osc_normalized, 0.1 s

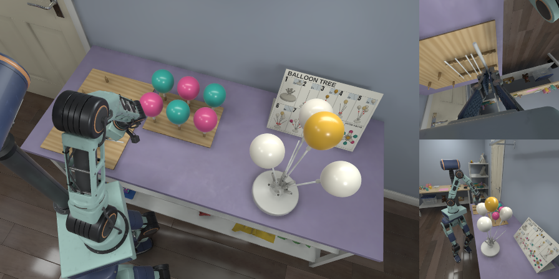R 63 382 174, -54 28 -79, -52 -85 5, 5. Base. Camera 244 -297 1225, 19 45 -87, 95 -31 5

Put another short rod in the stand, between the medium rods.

[0.115, -0.090, 0.040, -0.037, -0.029, 0.034, 1.00, 0.000, 0.000, 0.000]
